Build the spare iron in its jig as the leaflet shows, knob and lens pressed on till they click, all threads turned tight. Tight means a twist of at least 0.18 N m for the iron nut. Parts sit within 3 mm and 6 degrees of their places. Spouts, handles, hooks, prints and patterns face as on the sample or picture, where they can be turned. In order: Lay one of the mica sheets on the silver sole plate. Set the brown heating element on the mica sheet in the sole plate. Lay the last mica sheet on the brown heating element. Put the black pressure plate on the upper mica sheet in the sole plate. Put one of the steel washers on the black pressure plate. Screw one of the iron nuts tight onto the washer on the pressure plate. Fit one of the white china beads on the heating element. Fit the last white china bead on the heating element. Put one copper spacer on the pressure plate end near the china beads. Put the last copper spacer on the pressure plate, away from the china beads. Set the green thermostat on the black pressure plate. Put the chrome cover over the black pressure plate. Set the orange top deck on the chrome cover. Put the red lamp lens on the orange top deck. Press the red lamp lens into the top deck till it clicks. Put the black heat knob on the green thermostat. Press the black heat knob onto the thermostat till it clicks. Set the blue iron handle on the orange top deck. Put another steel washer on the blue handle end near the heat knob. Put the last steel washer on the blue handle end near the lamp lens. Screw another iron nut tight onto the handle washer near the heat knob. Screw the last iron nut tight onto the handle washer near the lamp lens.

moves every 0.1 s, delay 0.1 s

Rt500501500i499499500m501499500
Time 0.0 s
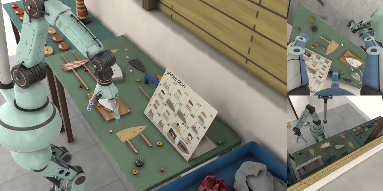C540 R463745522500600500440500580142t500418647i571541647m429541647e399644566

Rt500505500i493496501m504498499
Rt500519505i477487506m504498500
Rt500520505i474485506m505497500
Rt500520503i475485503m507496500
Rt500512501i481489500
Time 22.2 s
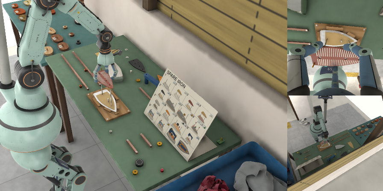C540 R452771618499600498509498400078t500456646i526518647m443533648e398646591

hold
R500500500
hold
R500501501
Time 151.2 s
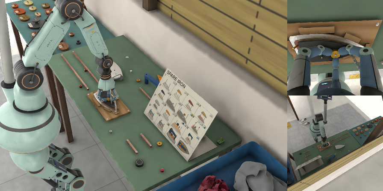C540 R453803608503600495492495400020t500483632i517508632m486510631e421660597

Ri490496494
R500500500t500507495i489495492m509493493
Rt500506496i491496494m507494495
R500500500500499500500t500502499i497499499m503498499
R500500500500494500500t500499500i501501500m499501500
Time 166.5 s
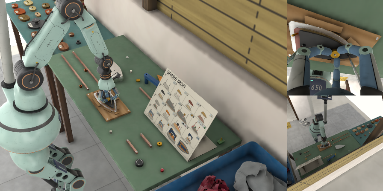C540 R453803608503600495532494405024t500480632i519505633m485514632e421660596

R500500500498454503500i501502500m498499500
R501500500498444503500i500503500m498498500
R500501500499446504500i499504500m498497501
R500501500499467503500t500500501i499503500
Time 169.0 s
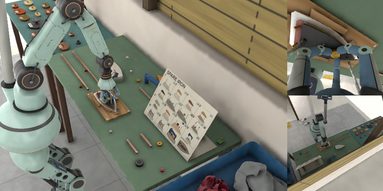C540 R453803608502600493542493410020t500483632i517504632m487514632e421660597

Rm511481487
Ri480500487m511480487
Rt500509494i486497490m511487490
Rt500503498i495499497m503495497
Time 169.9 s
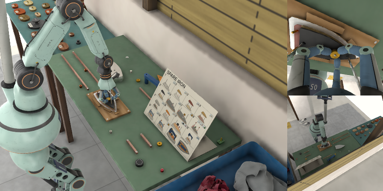C540 R453803608503600493539493408025t500480632i519506631m485516632e421660597

Ri501505501m497497501
hold
Rm499498500
hold
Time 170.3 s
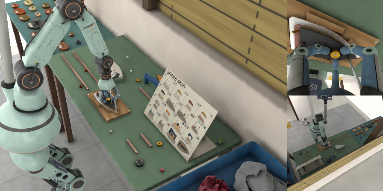C540 R453803608503600494539493408032t500476632i521512632m479513633e421660597

Rt500499501
hold
R500500500
R500496500
R500489500t500499500
R500478500
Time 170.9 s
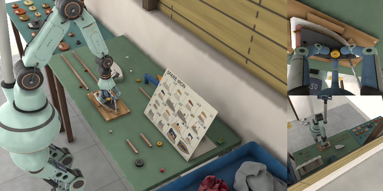C540 R453802608503600494539494408032t500476633i521512632m479512633e421660597

R500468500
R499459500t500501500
R500454500
R500454500501500501500
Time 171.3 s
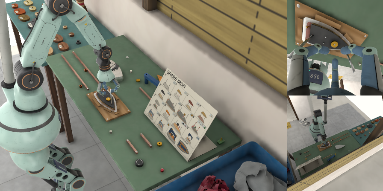C540 R453784608503600495539494408032t500476633i521512632m479512633e407650590

R500457499502500502500
R501469499503500502500
R501481500503500502500
R500491500502500502500
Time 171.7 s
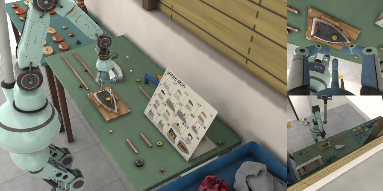C540 R452770607501600499539498408032t500476633i521512632m479512633e398645585

hold
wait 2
Rt500497502i502501502m498501502
Rt500486510i512508511m488507511
Rt500465516i531518516m469518516
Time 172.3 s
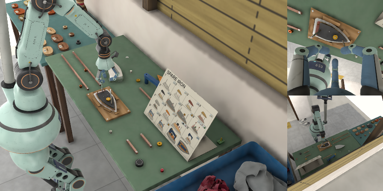C540 R452769607500600500539500408033t500476633i521512633m479512633e397644584

Rt500451512i541524513m459524513
Ri538522504m462522504
Rt500473498i524514498m476514498
hold
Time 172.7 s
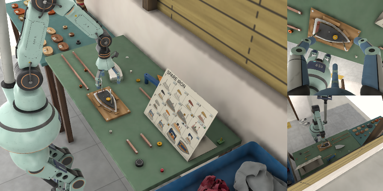C540 R452769607500600500539500408132t500426649i564537649m436537649e397644584

Rt500494498
hold
R500499500t500512500i490494500m510494500
R501497501t500513500
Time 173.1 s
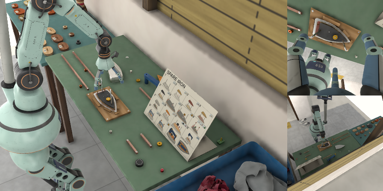C540 R452769607500600500539500408142t500418647i571541647m429541647e397644584

R502495503t500512500i491495500m509495500
R502493507500501500500t500507499i492495499m508495499
R504494512500503500500t500505499i491495499m509495499
R506496517500504500500t500505500i491495500m509495500
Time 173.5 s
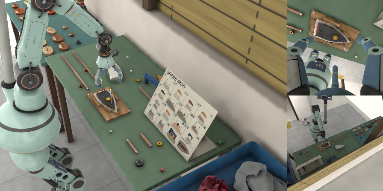C540 R453767609500600500539500408120t500432647i559534647m441534647e396644584

R508499521500505500500t500506500i490494500m510494500
R509501523500506500500t500507500i489494500m510494500
R509503524500506500500t500508500i490494500m510494500
R509504524501506500500t500508500i490494500m510494500
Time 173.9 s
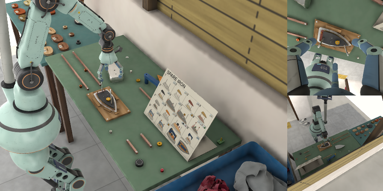C540 R456766618500600500531500405097t500440646i547527647m453527647e400646587

R509505525501506500500t500508500i490494500m510494500
R508505525500506500500t500508500i490494500m510494500
R509505524500506500500t500508500i489494500m511494500
R509506524501505500500t500512500i489494500m511494500
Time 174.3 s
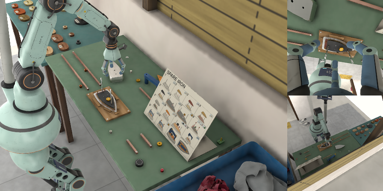C540 R460768628499600500523500403073t500449646i536521647m464520647e405649593

R509507523501505500500t500512500i489494500m511494500
R508506523500506499500t500512500i489494500m511494500
R509506524500506499500t500512500i495497500m505497500
R509506524500505500500t500512500i495497500m505497500
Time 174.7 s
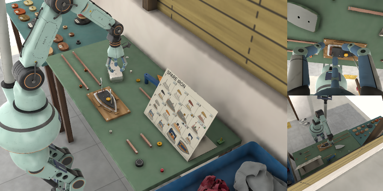C540 R464771639500600500514500401045t500463647i523514647m476514647e410654599

R509507523501505500500t500512500i497498500m504498500
R508507523501506500500t500501499i496497498m504497498
R508506524500506500500t500507497i487492494m513492494
R509506524500506500500t500502500i497498499m503498499
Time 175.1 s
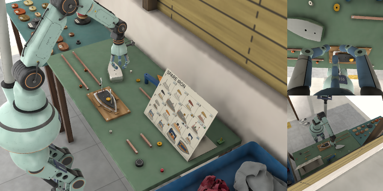C540 R468774650499600500504500400028t500475646i518510646m483510646e416661606

R509507524500506499500t500511497i490494495m511494495
R509507524501505499500t500516494i485492491m515491491
R508507523501505500500t500499500i502502501m497502501
R508507522500506500500t500495503i510506505m489506505
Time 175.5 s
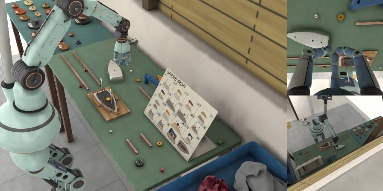C540 R472776660500600500497500400005t500485643i507504641m493504641e419666611

R508507522500505500500t500492505m489508506
R508508522500505500500
R508509521501505499500
R508510521501505499500
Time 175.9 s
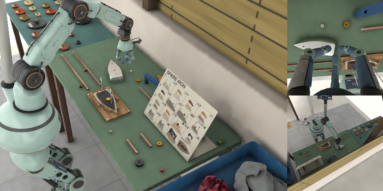C540 R476780671499600499488499401023t500480647i517510646m483509646e423675619

R507510520500505500500
R507512519500505500500
R507513517500504500500
R506514516501503500500
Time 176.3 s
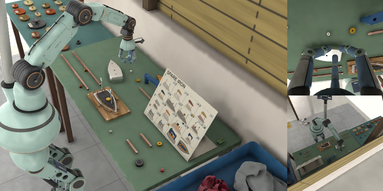C540 R479784678500600499481499402024t500480647i517510646m483510647e425682623

R505515514501503500500
R504516511500503499500
R503516509500502499500
R502515506
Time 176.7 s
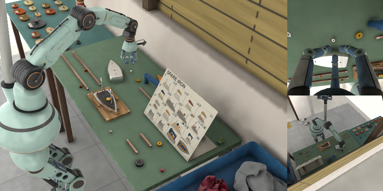C540 R481791684500600500476499403024t500480647i517510646m483510647e428690628

R501512502500501500500
R501509500
R501504500
hold
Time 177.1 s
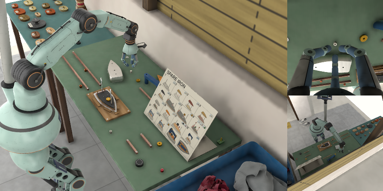C540 R482796686500600499475499403024t500480647i517510646m483510647e429695630

hold
R500505500
R499510500
R499514500
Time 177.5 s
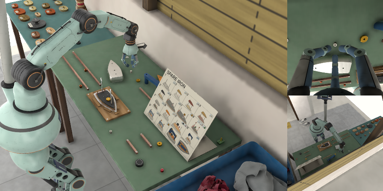C540 R482797686500600499475499403024t500480647i517510646m483510647e429695630

R500516500
R500516500
R500515500
R500511500
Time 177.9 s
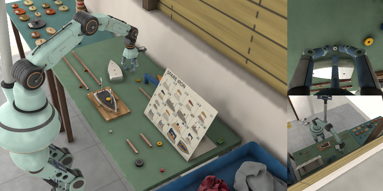C540 R482804686500600499475499403024t500480647i517510646m483510647e430699631

R500509500
hold
hold
hold
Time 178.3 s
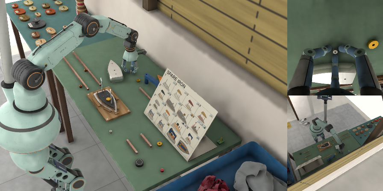C540 R482808686500600499475499403024t500480647i517510646m483510647e431701632

R500500500
Rt500506500i497498501m504498500
hold
Ri496498500m504498500
Rt500506500i495497500m505497500
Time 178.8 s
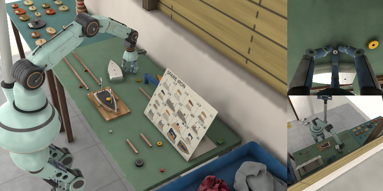C540 R482808686500600499475499403018t500484647i516509647m485509647e431701632

Rt500505500i495497500
Rt500505500i495497500m505497500
Rt500501499i498499499m502499499
Rt500504497i494497496m506497496
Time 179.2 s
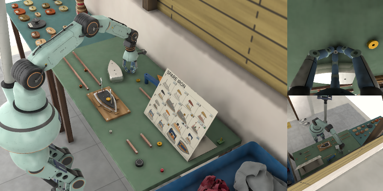C540 R482808686500600499475499403009t500489647i512507648m489507647e431701631

R500500500t500506496i492495495m508496495
R500497500t500506497m507496496
R500491500
R500481500i492496496
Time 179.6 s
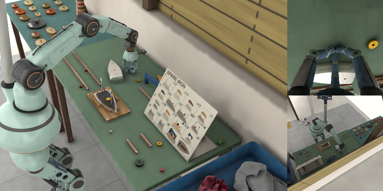C540 R482807686500600499475499403008t500489646i511506647m490506646e430701631

R499474498
R492471487
R483474474499501501500
R477482465499502501500
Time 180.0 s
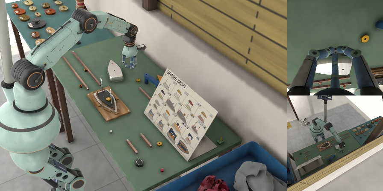C540 R480797684500600500475500403008t500490646i511507647m490506646e428692629

R474492460498503501500
R473498459498503501500
R472500458498503501500
R472501458498503501500
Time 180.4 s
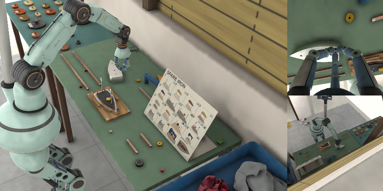C540 R468792665499600498471498404008t500490646i511507647m490506646e421672618

R473501459498503501500
R473502458497502501500
R473502459497502501500
R474503460498503501500
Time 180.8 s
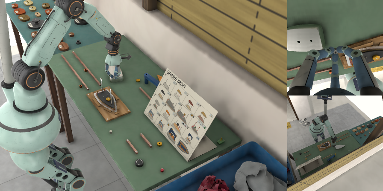C540 R457793649498600496468495406008t500490646i511507647m490506646e417665612

R476503464498503501500
R482504473
R489504483
R495503492
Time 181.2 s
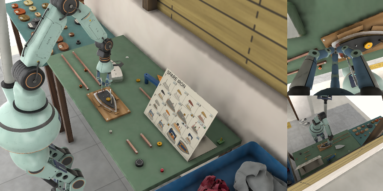C540 R446795633497600493464493407008t500490646i511507647m490506646e414659605

hold
hold
hold
R500502501499500500500i492495495m507497497
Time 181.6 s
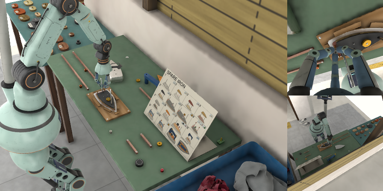C540 R446795631497600493464492407008t500490646i511507647m490506646e414659605

R501505502
R501505502
R500504500
R500504499
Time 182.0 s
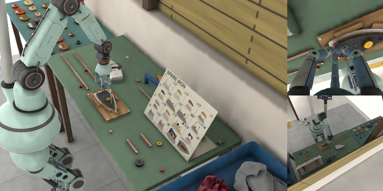C540 R446797632497600492465492407008t500490646i511506646m490506646e414660606

R500504500
hold
hold
hold
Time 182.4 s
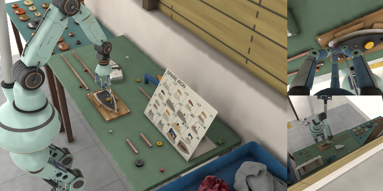C540 R446798632497600492464492407007t500490646i511506646m490506646e415661607

R500502500
R500503500
hold
hold
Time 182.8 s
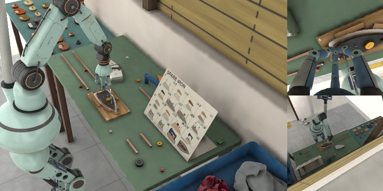C540 R446798632497600492464492407007t500489646i512506646m490506646e415661607

R499500499
R499497499
R500495500
R500494500
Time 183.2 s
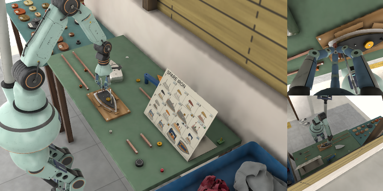C540 R446797632497600492464492407008t500489646i511506646m490506646e415660607

hold
R500499500
hold
hold
R500502500
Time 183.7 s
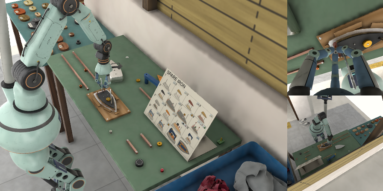C540 R446796632497600492464492407008t500489646i511506646m490506646e414660606

R500503500
R500504500
R500504500
R500504500
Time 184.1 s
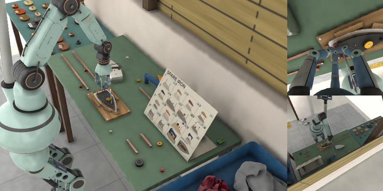C540 R446797632497600492464492407008t500489646i511506646m490506646e415660606

R500503500i493496497
hold
hold
R500499500
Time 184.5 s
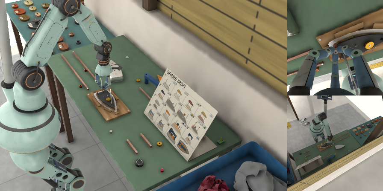C540 R446798632497600492464492407008t500490646i512506646m490506646e415661607

R500497500
R500495500
R500494500
R500496500
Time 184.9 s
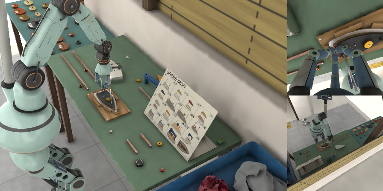C540 R446796632497600492464492407008t500490646i512506647m490506646e414660606

hold
R500500500
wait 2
R499502500
R498504500
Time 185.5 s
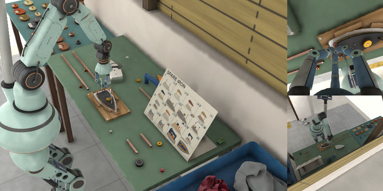C540 R446796632497600492464492407008t500490646i512506647m490506646e414659606

R498505500i491496496
R499504500
R500504500
R500503500
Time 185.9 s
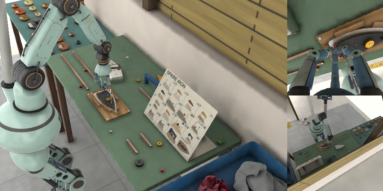C540 R445798632497600492464492407008t500490646i511506647m490506646e415660607

R500503499
hold
R500502500
hold
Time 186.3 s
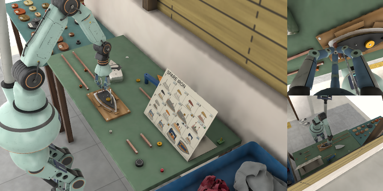C540 R445798632497600492464492407007t500490646i511506646m490506646e415661607

hold
R500500499
R500498499
R501498500
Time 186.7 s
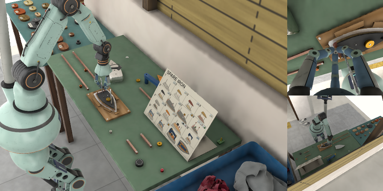C540 R445798632497600492464492407008t500490646i511506647m490506646e415660607

R502499500
R502500500t501504498i492495496
hold
hold
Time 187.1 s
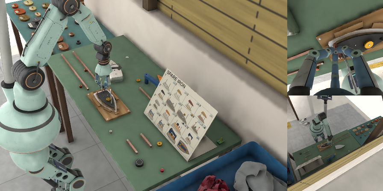C540 R446797632497600492464492407008t500490646i511506647m490506646e415660607

hold
R499500500
hold
hold
R500501500
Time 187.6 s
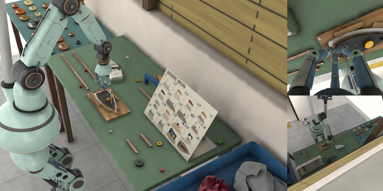C540 R445797632497600492464492407008t500489646i511506647m490506646e415660607

R500503500
R500504500
hold
hold
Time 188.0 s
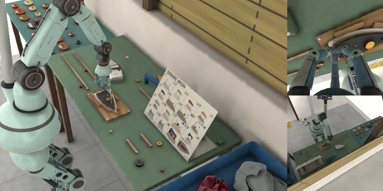C540 R445798632497600492464492407008t500489646i511506647m490506646e415661607

R500500500
hold
hold
R500502500
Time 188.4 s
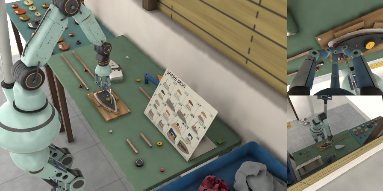C540 R445798632497600492464492407008t500489646i511506647m490506646e415661607

R500504500
R500504500
hold
hold
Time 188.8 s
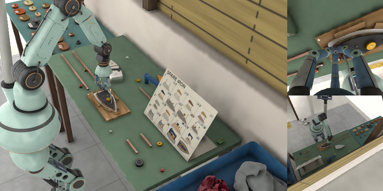C540 R445800632497600492464492407008t500489646i512506647m490506646e416662608

hold
Rt500502499i496498498m503498498
Rt500501500i499500500m501500500
Rt500498500i502501500m498501500
Rt500496500i504502500m496502500
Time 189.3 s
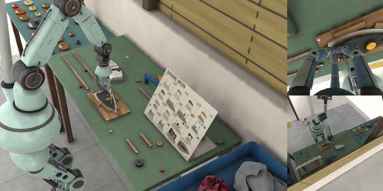C540 R445800632497600492464492407009t500489646i512507647m489506647e416662608

Rt500493500i505503500m494503500
Ri504503500
Ri502501500m497502500
hold
